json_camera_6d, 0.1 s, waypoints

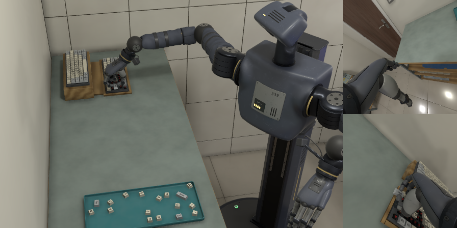R -256 -124 2197, 0 79 61, -96 17 -23, 4, tips 18 33 107, 18 59 108, 7 45 63, -10 42 56, -22 42 51. L 374 288 1377, -1 80 61, 68 -44 59, 96, tips 15 12 123, 21 -106 124, 4 -106 125, -13 -107 122, -28 -104 102. Base. Camera 1284, 1 -80 -61
{"right": {"position": [-0.256, -0.124, 2.197], "rotation": [0.282, 0.583, -0.762, -0.959, 0.168, -0.226], "gripper": 0.004, "thumb": [0.018, 0.033, 0.107], "index": [0.018, 0.059, 0.108], "middle": [0.007, 0.045, 0.063], "ring": [-0.010, 0.042, 0.056], "little": [-0.022, 0.042, 0.051]}, "left": {"position": [0.374, 0.288, 1.377], "rotation": [-0.737, -0.413, 0.535, 0.676, -0.443, 0.589], "gripper": 0.096, "thumb": [0.015, 0.012, 0.123], "index": [0.021, -0.106, 0.124], "middle": [0.004, -0.106, 0.125], "ring": [-0.013, -0.107, 0.122], "little": [-0.028, -0.104, 0.102]}, "base": [0.000, 0.000, 0.000]}

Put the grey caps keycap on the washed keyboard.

{"right": {"position": [-0.256, -0.138, 2.229], "rotation": [0.247, 0.588, -0.770, -0.969, 0.147, -0.199], "gripper": 0.000, "thumb": [0.018, 0.038, 0.103], "index": [0.019, 0.053, 0.105], "middle": [0.007, 0.045, 0.062], "ring": [-0.009, 0.041, 0.057], "little": [-0.021, 0.042, 0.051]}, "left": {"position": [0.374, 0.288, 1.377], "rotation": [-0.737, -0.413, 0.535, 0.676, -0.443, 0.589], "gripper": 0.096, "thumb": [0.015, 0.012, 0.123], "index": [0.021, -0.106, 0.124], "middle": [0.004, -0.106, 0.125], "ring": [-0.013, -0.107, 0.122], "little": [-0.028, -0.104, 0.102]}, "base": [0.000, 0.000, 0.000]}
